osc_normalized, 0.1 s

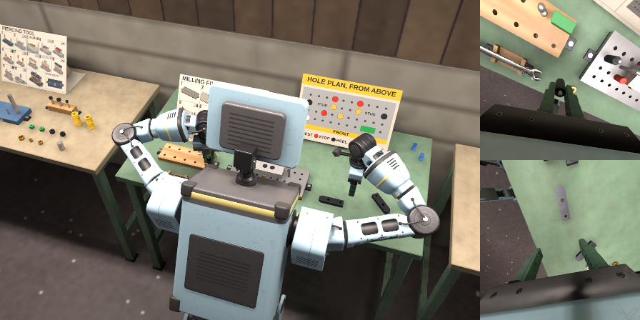R 377 -340 167, 0 -1 -100, 100 -2 0, 72. L 381 243 128, 0 1 -100, 24 -97 -1, 19. Base. Camera -763 -315 1468, 64 24 -73, 31 -95 -4

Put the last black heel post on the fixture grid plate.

[0.000, 0.000, 0.000, 0.000, 0.000, 0.000, -0.31, -0.016, -0.153, 0.017, 0.000, 0.000, 0.000, 1.00, 0.000, 0.000, 0.000]
